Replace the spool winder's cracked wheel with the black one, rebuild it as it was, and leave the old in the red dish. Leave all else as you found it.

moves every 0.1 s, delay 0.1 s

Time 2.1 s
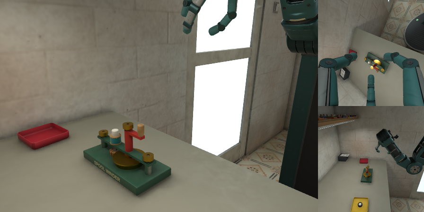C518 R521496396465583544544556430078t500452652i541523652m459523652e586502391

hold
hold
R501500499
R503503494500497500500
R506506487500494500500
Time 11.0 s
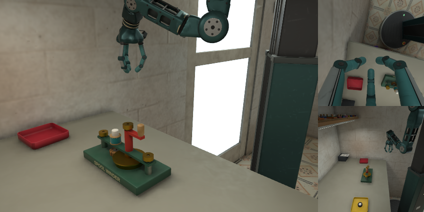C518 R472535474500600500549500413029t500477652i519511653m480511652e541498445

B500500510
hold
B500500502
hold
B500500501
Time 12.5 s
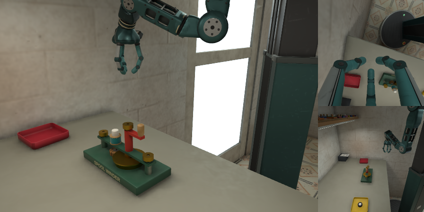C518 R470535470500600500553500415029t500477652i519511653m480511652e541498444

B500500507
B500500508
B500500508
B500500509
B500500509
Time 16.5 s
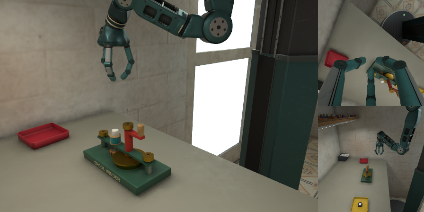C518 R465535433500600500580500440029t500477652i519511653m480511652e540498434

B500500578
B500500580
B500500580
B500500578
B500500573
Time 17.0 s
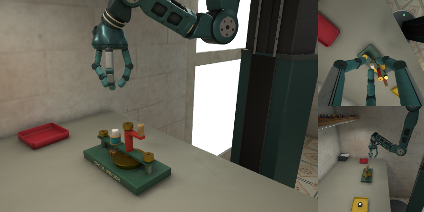C518 R469535407500600500593500462029t500477652i519511653m480511652e542498427

B500500565
B500500556
B500500544
R499500501 B500500532
B500500518
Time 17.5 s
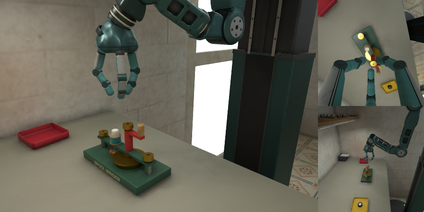C518 R477535389500600500598500481029t500477652i519511653m480511652e544498423

hold
hold
R500500501
hold
hold
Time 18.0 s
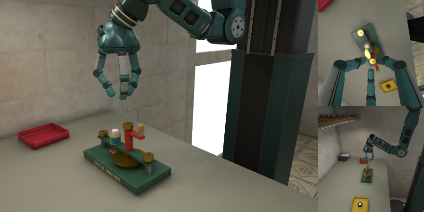C518 R477535389500600500598500481029t500477652i519511653m480511652e545498422

hold
R499499501
R497499502500501500500
R494508503500502500500
R491521505500503500500
R489532506500503500500
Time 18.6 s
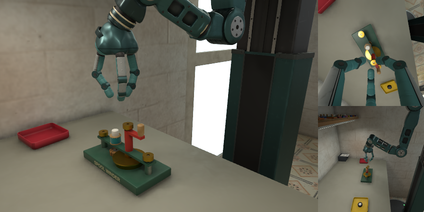C518 R474541390500600500598500478029t500477652i519511653m480511652e544498422

R490537506500504500500
R493532504
R496523503
R498511501
hold
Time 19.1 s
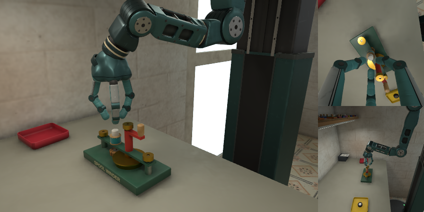C518 R471553392500600500597500475029t500477652i519511653m480511652e544498423

hold
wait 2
R500505500
R500510500500501500500
R500515500
R500517499
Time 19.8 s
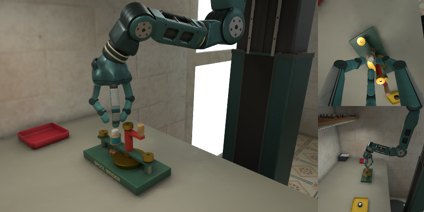C518 R471556392500600500597500475029t500477652i519511653m480511652e544498423

R500516499
R500513500t500502500i497498500m502499500
R500507500t500508500i495497500m507496500
Rt500511500m509495500
R500500500t500505500i495497500m504498500
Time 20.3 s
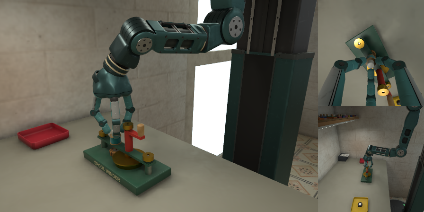C518 R471561392500600500597500475018t500483653i516509653m485509653e544498423

Rt500502500i495497500m505497500
R500500500t500508496i491495495m510494494
Rt500522488i475486482m526485481
Rt500526484i471483476m531482475
Rt500523486i472484478m529483478
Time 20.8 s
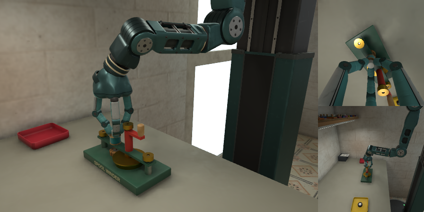C518 R471562392500600500597500475013t500486652i513508653m487508653e544498422

Rt500522487i473485480m527484480
Ri473484479m528484479
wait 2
R500496500
R500493500
R500490500500499501500t500524486i471483477m530483477
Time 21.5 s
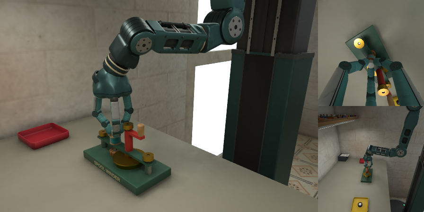C518 R471561392501600500597499475012t500486652i512507651m487507652e544498422

R500487500t500527483i470483475m532481473
R501489500t500524485i473484479m530483476
R501492500t500522486i475485481m529483478
hold
R499499500t500523486i474485480m529483477
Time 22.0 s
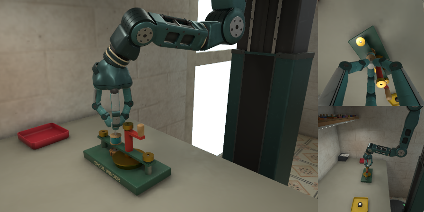C518 R471556392500600500597500475011t500487651i512507651m487507652e544498423

Ri473485479m530482476
Rt500524485i473484479
hold
hold
R497493501500501500500t500521487i475486482m528483479
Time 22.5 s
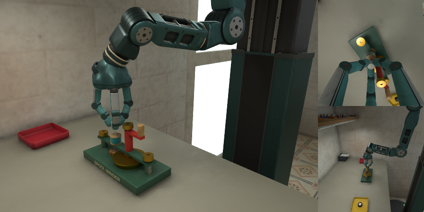C518 R471556392500600500597500475011t500487651i512507651m487507652e544498423

R491488502500502500500t500516491i481489487m523486484
R478494506500504500500t500513493i485492491m519488488
R466507509500505500500t500511495i487493493m516490490
R455521512500507500500t500509495i489494494m514491491
R450531513500508500500t500510495i488494494m515491491
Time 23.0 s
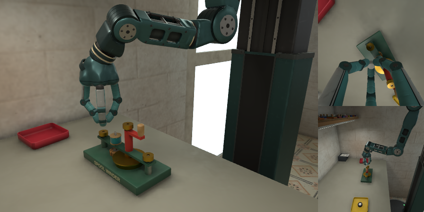C518 R456559396500600500594500467012t500487652i513507652m487508652e534497419

R453537513500508500500m515490491
R460538511500507501500m515490491
R473533507
R485527504500502501500t500509496i489494494m514491492
R495517501
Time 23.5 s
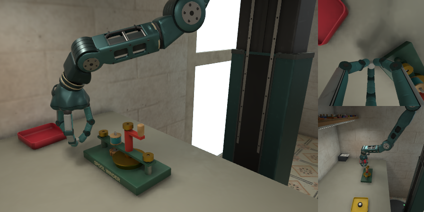C518 R441576400501600500591499459012t500487652i513507652m487508652e513489413

hold
Rt500508496i491496495m512492493
Rt500506497i493498497m509494495
Ri493498497m509494495
Ri493497497m510494495
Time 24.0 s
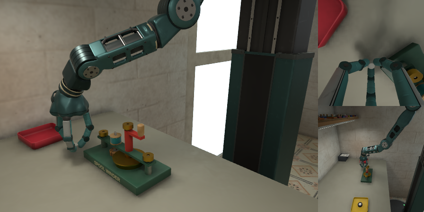C518 R441576400500600500591500459013t500487652i513508652m487508652e512488413

Ri493497497
Ri493497497
R500500500i493498497
R499505500i493498497
R499510500i493498497
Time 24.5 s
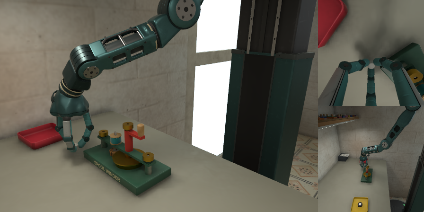C518 R440578400500600500591500459013t500487652i513508652m487508652e511488412

R499512500i493498497
R500511500t500505498i494498498m509495496
R500507500t500502499i497499499m504498498
Rt500499500i501500500m499500500
Rt500499500
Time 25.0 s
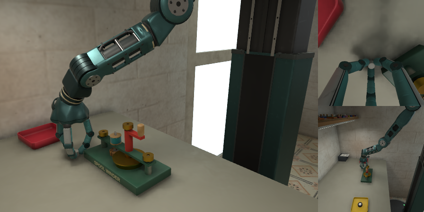C518 R440581400500600500591500459015t500485652i514508653m486508653e507486411

Rt500498500i502501500m498501500
Rt500498500i502501500m498501500
Rt500495500i504502500m496502500
Rt500495500i505503500m495503500
Rt500496500i505503500m495503500
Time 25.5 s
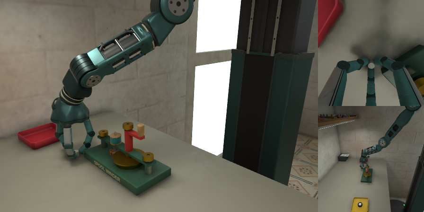C518 R440581400500600500591500459023t500481652i517510652m483510652e507486411

Ri505503500m496502500
R500493500t500499500i501501500m499501500
R499484500m501500500
R500471500i498499500
R502460500t500496500i501501500m499501500
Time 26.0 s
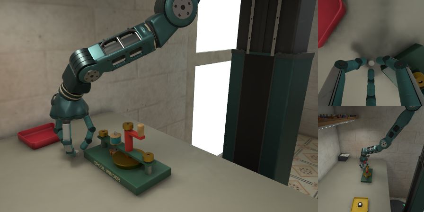C518 R440573400500600500591500459028t500479652i520511652m481511652e512489413

R513456496500498500500t500493500i505503500m495503500
R527459493500496500500
R542466489501493500500t500496500
R551472487501492499500
R554482486500491499500
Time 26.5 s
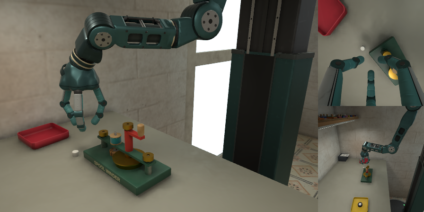C518 R458555395499600500595501468040t500472652i525514652m476514652e532496418

R550492487500492499500
R536504491500494499500
R520512495500497499500
R508512498
hold
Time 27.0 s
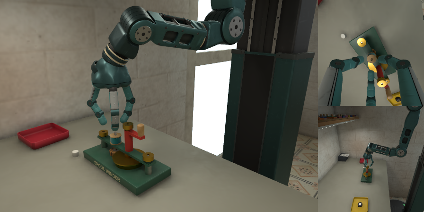C518 R471557392500600500597500475041t500471652i525514652m476514652e544498423

hold
hold
hold
R500508500
R500517499
